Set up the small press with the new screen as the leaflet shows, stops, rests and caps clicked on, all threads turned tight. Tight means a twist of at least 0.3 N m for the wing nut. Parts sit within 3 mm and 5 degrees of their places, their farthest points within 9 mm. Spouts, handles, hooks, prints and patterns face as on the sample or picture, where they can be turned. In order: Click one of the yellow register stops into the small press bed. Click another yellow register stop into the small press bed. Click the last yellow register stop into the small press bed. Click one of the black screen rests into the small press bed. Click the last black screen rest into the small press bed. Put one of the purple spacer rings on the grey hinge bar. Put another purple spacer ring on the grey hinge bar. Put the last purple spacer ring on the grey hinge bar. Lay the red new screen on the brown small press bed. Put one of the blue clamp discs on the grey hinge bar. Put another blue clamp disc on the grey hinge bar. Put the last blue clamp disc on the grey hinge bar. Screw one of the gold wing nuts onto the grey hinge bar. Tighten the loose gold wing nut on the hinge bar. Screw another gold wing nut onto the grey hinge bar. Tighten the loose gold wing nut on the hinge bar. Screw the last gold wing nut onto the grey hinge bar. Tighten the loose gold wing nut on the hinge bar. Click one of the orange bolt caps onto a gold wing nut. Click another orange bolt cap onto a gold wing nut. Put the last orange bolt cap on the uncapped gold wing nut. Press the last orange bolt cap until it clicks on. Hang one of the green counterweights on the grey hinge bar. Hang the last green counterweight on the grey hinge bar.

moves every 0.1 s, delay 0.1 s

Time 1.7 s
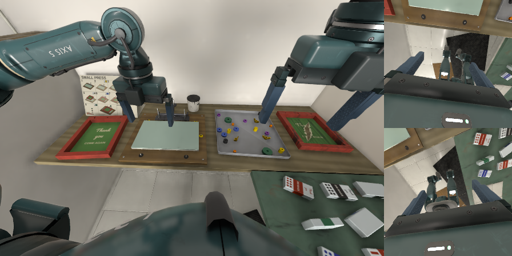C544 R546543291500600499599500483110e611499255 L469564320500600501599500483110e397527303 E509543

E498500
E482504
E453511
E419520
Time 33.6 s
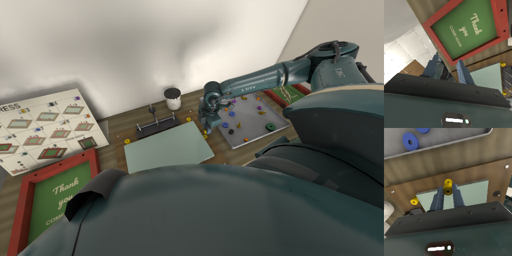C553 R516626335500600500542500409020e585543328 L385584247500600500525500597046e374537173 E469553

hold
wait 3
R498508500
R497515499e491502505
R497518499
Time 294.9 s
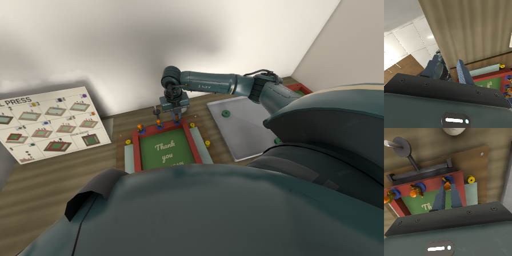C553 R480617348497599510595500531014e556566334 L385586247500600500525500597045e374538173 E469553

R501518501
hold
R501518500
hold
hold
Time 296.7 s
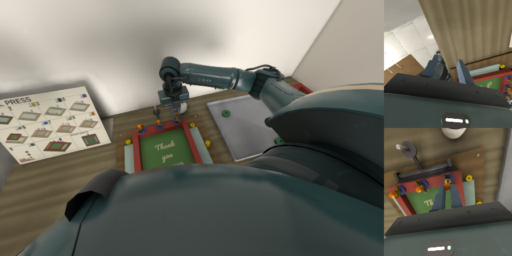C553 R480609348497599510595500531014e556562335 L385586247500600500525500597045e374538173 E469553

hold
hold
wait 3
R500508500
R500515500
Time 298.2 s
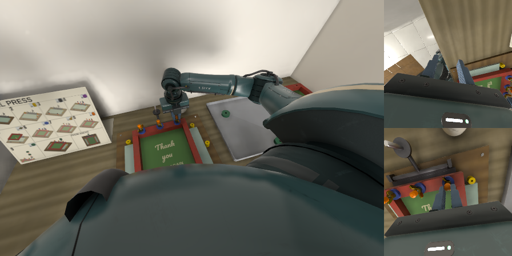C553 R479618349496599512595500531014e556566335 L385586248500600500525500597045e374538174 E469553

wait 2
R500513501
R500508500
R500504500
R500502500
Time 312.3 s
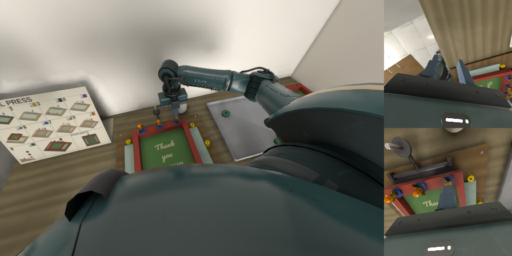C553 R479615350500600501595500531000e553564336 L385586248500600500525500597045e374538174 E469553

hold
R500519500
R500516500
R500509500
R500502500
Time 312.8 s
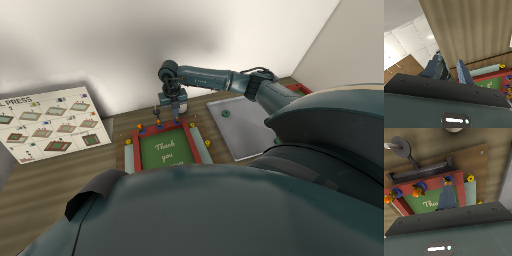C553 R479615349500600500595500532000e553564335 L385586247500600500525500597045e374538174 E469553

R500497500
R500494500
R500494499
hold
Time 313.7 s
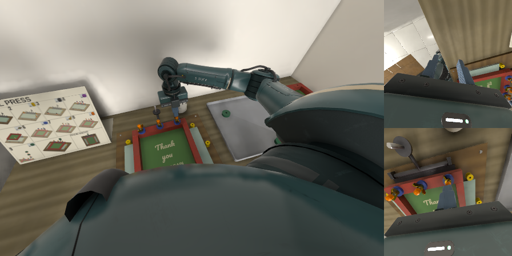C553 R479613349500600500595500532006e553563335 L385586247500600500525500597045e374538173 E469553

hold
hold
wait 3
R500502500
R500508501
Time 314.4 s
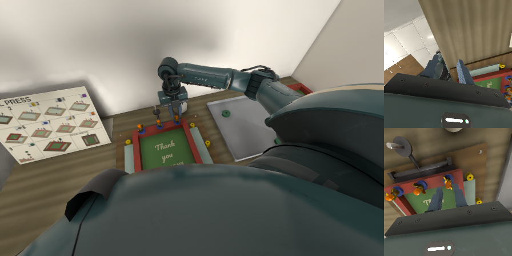C553 R479613349500600500595500532027e553563335 L385586247500600500525500597045e374538173 E469553

R500512501
R500511501
R500508500
R500504500
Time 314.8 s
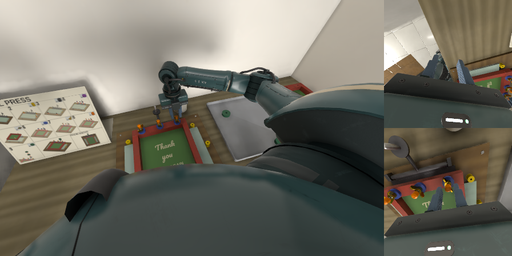C553 R479617349500600500595500532027e553565334 L385586247500600500525500597045e374538173 E469553

hold
hold
R500500500500500500473
hold
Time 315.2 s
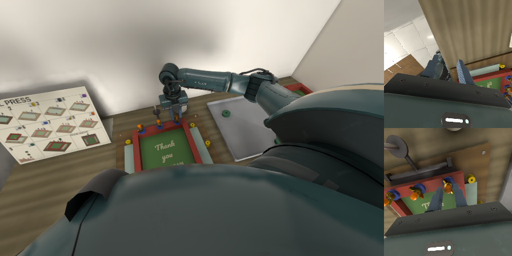C553 R479618349500600500595500532024e553565334 L385586247500600500525500597045e374538173 E469553

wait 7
R500501500
hold
hold
R500500500
R500499500
hold
hold
R500498500500500500540
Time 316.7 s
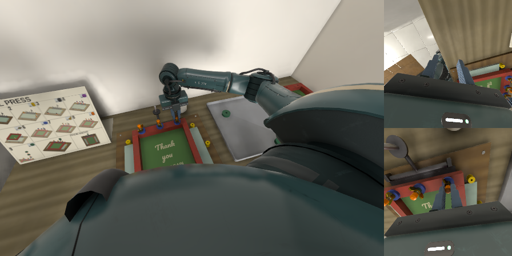C553 R479618349500600500595500532014e553565334 L385586247500600500525500597045e374538173 E469553

R500498500500500500540
R500499500500500500540
R500501500500500500533
hold
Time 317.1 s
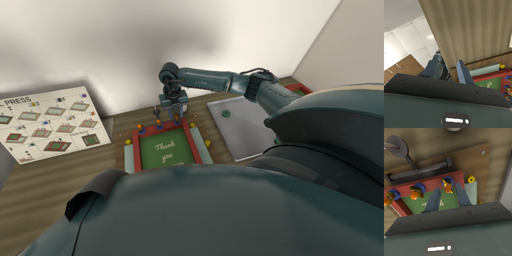C553 R479617349500600500595500532046e553565334 L385586247500600500525500597045e374538173 E469553

hold
hold
hold
R501494500500501500500
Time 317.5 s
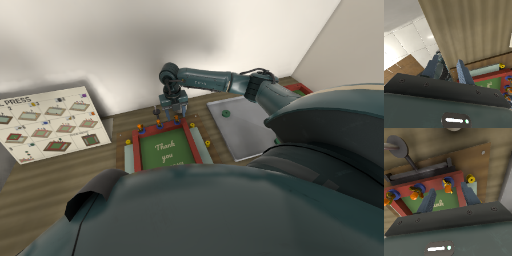C553 R479617349500600500595500532061e553565334 L385586247500600500525500597045e374538173 E469553

R502484500500503500500
R514480498500510501500
R535484495500520500500
R552494492500529500500
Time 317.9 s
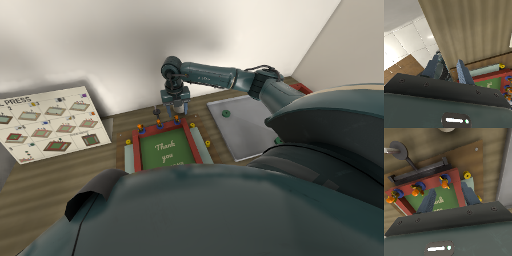C553 R487611348500600500599500516061e561562334 L385586247500600500525500597045e374538173 E469553

R560503491500535500500
R563508490500539500500
R563510490500541500500
R563511491500543500500
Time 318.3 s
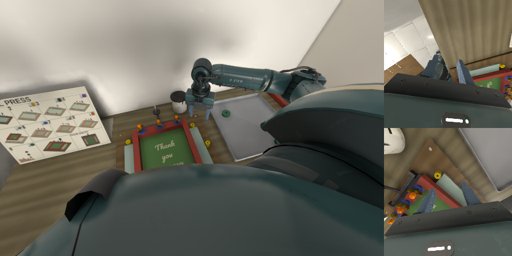C553 R513613344500600500592500461061e586558324 L385586247500600500525500597045e374538173 E469553

R564510491500545500500
R564510490500546500500
R563510491500546500500
R563510491500546500500
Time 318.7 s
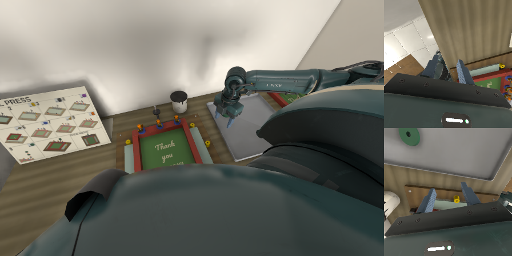C553 R540618339500600500547500412061e606544308 L385586247500600500525500597045e374538173 E469553

R564510491500547500500
R564510490500546500500
R564510490500545500500
R563509491501543500500
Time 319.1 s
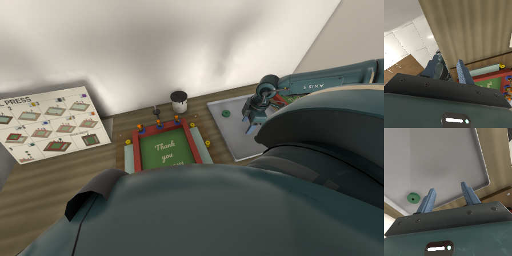C553 R567622335500600500480500402061e614525294 L385586247500600500525500597045e374538173 E469553

R563509491501542500500e505475474
R562510490500539500500
R560511491500536500500
R554512492500530500500
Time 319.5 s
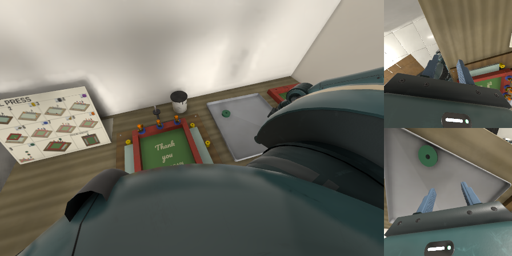C553 R594627331500600500428500430061e615516285 L385586247500600500525500597045e374538173 E469553

R543513493500523500500
R530514495500515500500
R516514498
R507510500
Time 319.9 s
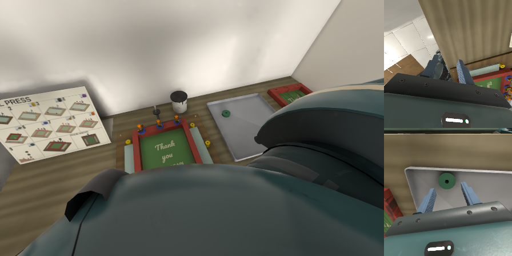C553 R607632329500600500414500450061e615516284 L385586247500600500525500597045e374538173 E469553

hold
R500501500
hold
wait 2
R497504498
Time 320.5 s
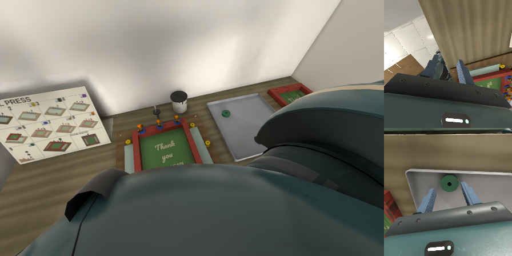C553 R608634329500600500414500449061e615517285 L385586247500600500525500597045e374538173 E469553

R496508496
R497512496
R499513498
R500514500
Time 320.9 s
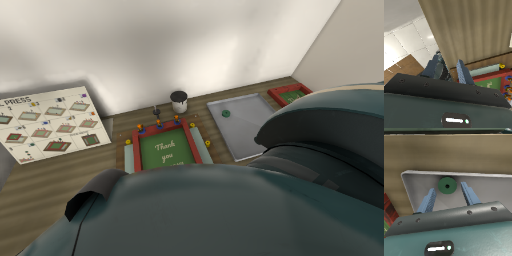C553 R607637327500600500414500449061e615520288 L385586247500600500525500597045e374538173 E469553

R500513500
R500508500
R500503500
hold
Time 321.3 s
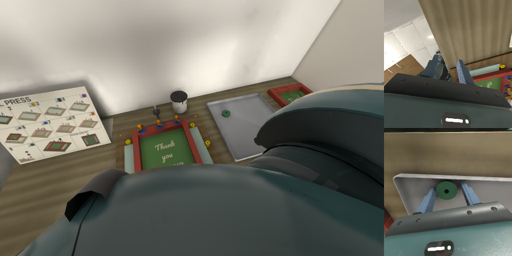C553 R607642327500600500414500449061e615522290 L385586247500600500525500597045e374538173 E469553

hold
R500500500500500500460
R500500500500500500460
R500500500500500500460
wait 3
R500500500500500500460
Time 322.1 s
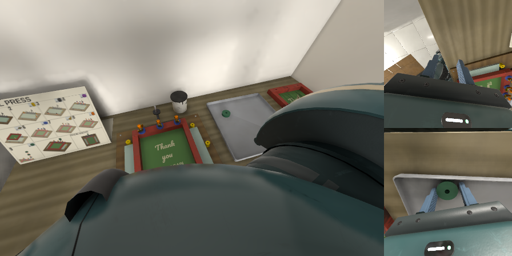C553 R607642327500600500414500449048e615522290 L385586247500600500525500597045e374538173 E469553

R500500500500500500490
R500494500500500500490
R500484500500501500490
R497468501500496500500
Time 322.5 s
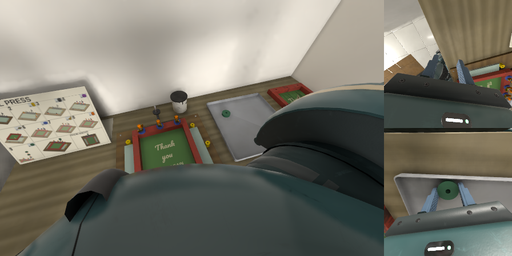C553 R607639327500600500414500450047e615520288 L385586247500600500525500597045e374538173 E469553

R490453502500489500500e501476475
R478449505500482500500e500478475
R462456510500476500500e499487486
R449468514500472500500
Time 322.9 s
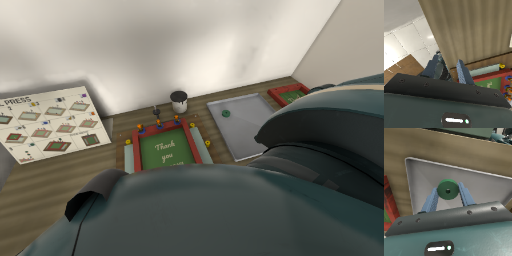C553 R598619330500600500429500429047e615511279 L385586247500600500525500597045e374538173 E469553

R442479516500471500500
R439487516499469500500
R437491517499468500500
R437493517500467500500
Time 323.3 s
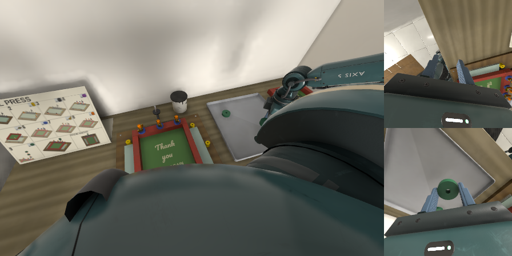C553 R572612337501600499468500405047e614518289 L385586247500600500525500597045e374538173 E469553

R437493517500466501500
R437492517500465501500
R437492517500465500500
R437493516500465500500e468556542
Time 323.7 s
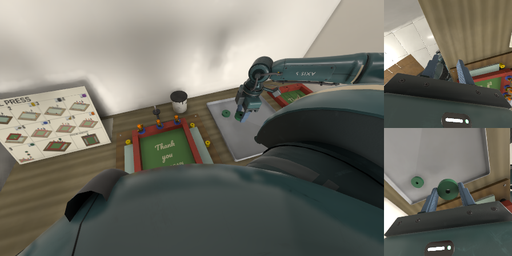C553 R549609343500600500514500401047e611533301 L385586247500600500525500597045e374538173 E469553

R437493516500464500500e457550542
R436492516500464500500e449542540
R436493516500464500500e443532537
R437493516500464500500
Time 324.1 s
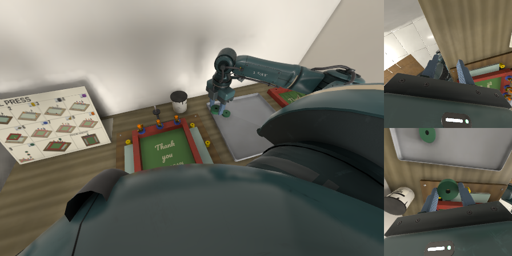C553 R518606352500600500567500426047e587558323 L385586247500600500525500597045e374538173 E469553

R437492516500465500500
R437492516500466500500
R437492516500466500500
R437492516500467501500
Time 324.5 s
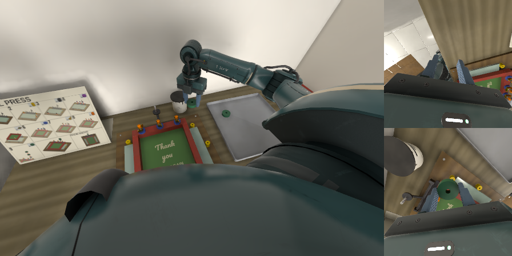C553 R491603359501600500595499469047e560562334 L385586247500600500525500597045e374538173 E469553

R437492516500469501500
R438493516500471501500
R440494515500473500500
R446496514501477500500
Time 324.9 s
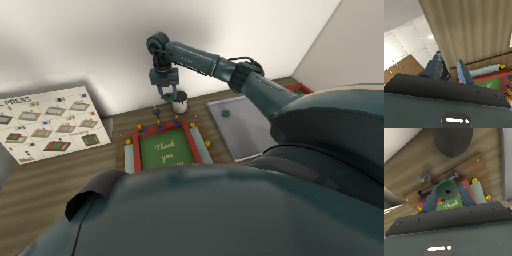C553 R465600366501600499599499513047e532556336 L385586247500600500525500597045e374538173 E469553

R455500512501482501500
R469506509501488501500
R482510506
R492509503500499501500
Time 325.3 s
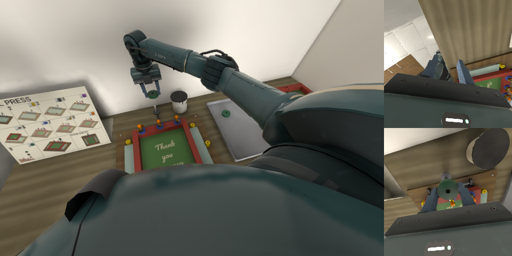C553 R450602370501600500595499531047e515552333 L385586247500600500525500597045e374538173 E469553

hold
R500501500
hold
hold
hold
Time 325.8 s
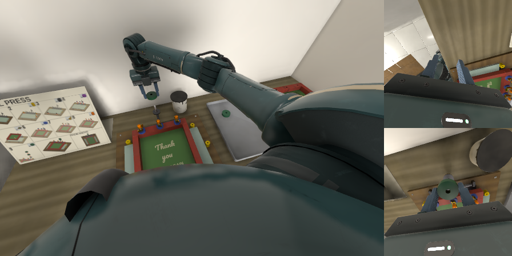C553 R450603370500600500595500531047e515552332 L385586247500600500525500597045e374538173 E469553

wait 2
R501509498
R501519495
R502525493
R502524494
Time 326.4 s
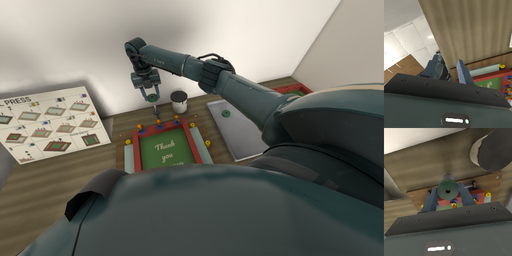C553 R450607369500600500595500531047e515555332 L385586247500600500525500597045e374538173 E469553

R502520496
R500515498
R500513500
R500513500
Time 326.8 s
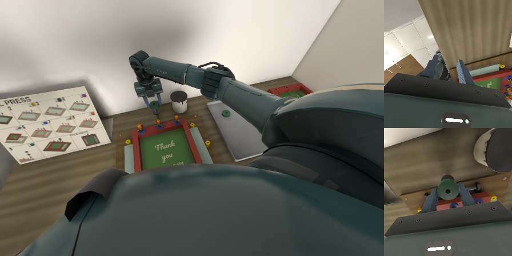C553 R450617367500600500595500531047e516560331 L385586247500600500525500597045e374538173 E469553

R500513500
R500513500
R500512500
R500510500
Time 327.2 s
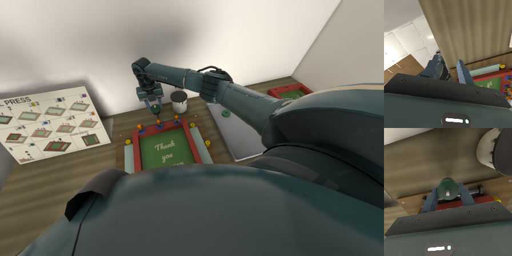C553 R450623367500600500595500531047e516562330 L385586247500600500525500597045e374538173 E469553

R500506500
R500502500
hold
hold
R500500500500500500514
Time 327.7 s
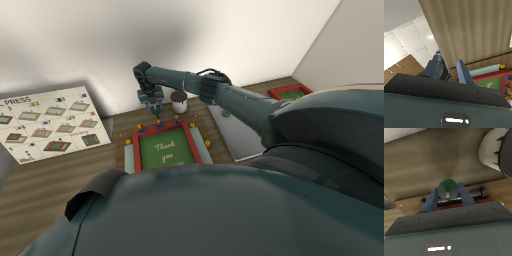C553 R450625367500600500595500531047e515563330 L385586247500600500525500597045e374538173 E469553

hold
hold
hold
R500495500
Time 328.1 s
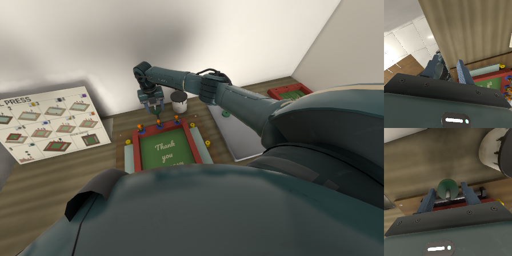C553 R450625367500600500595500531061e515563330 L385586247500600500525500597045e374538173 E469553

R500484500
R501469500500501500500
R503454500500502500500e508485508
R515449501500503500500
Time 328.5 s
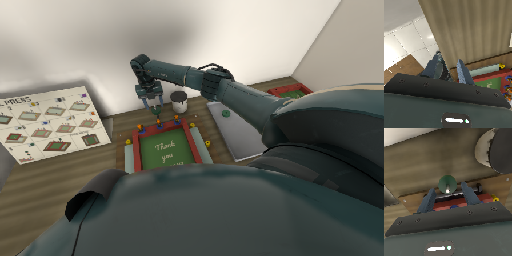C553 R451616367500600500595500530061e517560331 L385586247500600500525500597045e374538173 E469553

R534456503500505500500
R550474505500506500500
R559493506499507500500
R563509506499508499500
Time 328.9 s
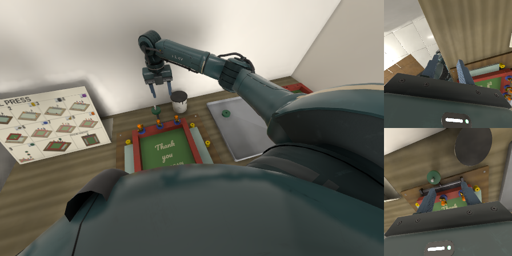C553 R470600369500600501598500522061e538556337 L385586247500600500525500597045e374538173 E469553

R563517506499508500500
R562521505500507500500
R562522505500508499500
R561521506500508500500
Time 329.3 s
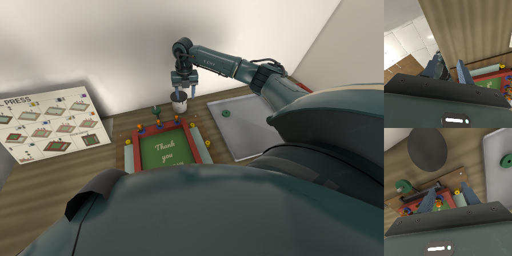C553 R497609371500600501599500510061e562559334 L385586247500600500525500597045e374538173 E469553

R560521506499508500500
R561522506499507500500
R561522506500507500500
R560521505500507500500
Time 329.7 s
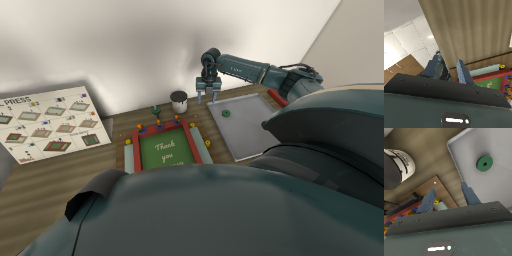C553 R520617373500600500600500500061e577559329 L385586247500600500525500597045e374538173 E469553

R557522505500506499500
R549524505500505499500
R537526504500504500500
R524523502500503500500
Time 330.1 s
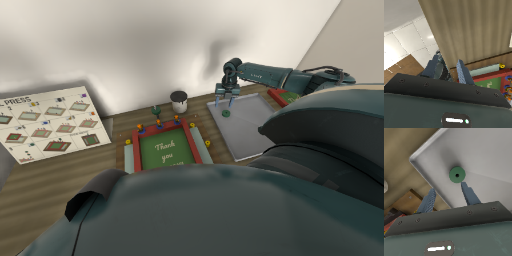C553 R544628376500600500600500491061e592557320 L385586247500600500525500597045e374538173 E469553

R513518501
R505512500
hold
R500501500
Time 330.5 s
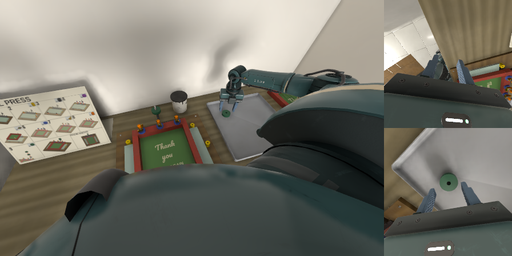C553 R547634376500600500599500490061e593558319 L385586247500600500525500597045e374538173 E469553

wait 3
R501504501
R503509502
R503514502
R501515501
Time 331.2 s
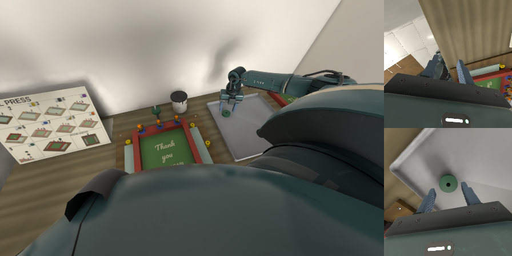C553 R548635376500600500599500490061e592558319 L385586247500600500525500597045e374538173 E469553

R500514500
R500510500
R500505500
hold
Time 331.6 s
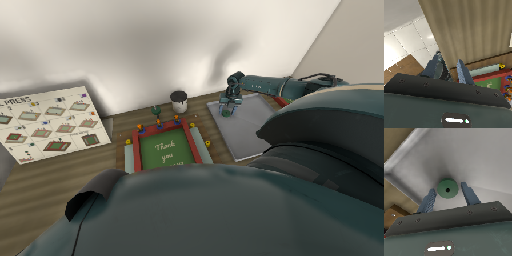C553 R548641376500600500599500490061e591561320 L385586247500600500525500597045e374538173 E469553

hold
R500500500500500500460
R500500500500500500460
R500500500500500500460
R500500500500500500460
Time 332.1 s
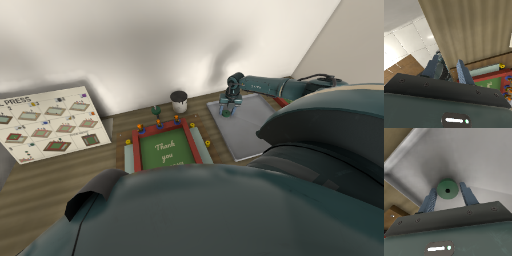C553 R548642376500600500599500490048e591561320 L385586247500600500525500597045e374538173 E469553

R500500500500500500490
R500500500500500500490
R500498500500500500490
R500490500
R499479500
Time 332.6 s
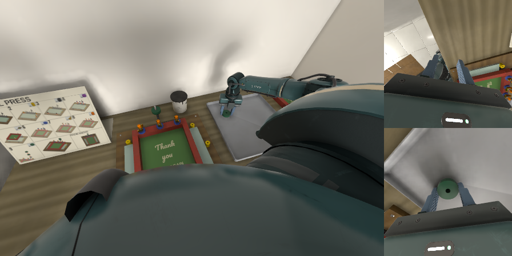C553 R548640376500600500599500490047e591560319 L385586247500600500525500597045e374538173 E469553

R493464500500498500500
R485453499500497500500
R469455498500495500500
R455463497500494500500
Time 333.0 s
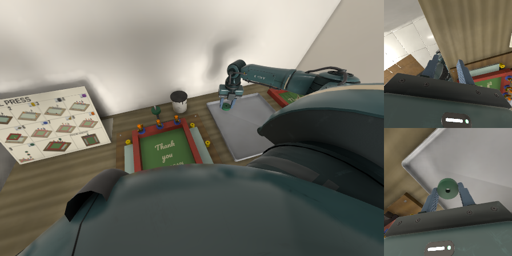C553 R544625376500600500600500493047e592556320 L385586247500600500525500597045e374538173 E469553

R445473496500493500500
R442479496500493500500
R440483496500493500500
R440484496500493500500
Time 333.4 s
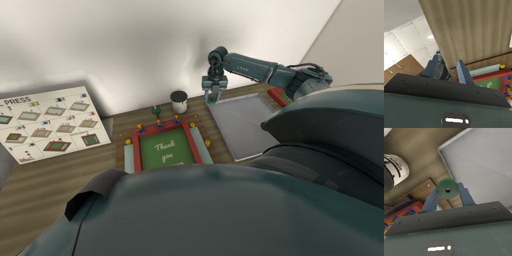C553 R517613374500600500600500505046e577559329 L385586247500600500525500597045e374538173 E469553

R440484496500492500500
R440484496500492500500
R440484496500492501500
R440484496500493501500
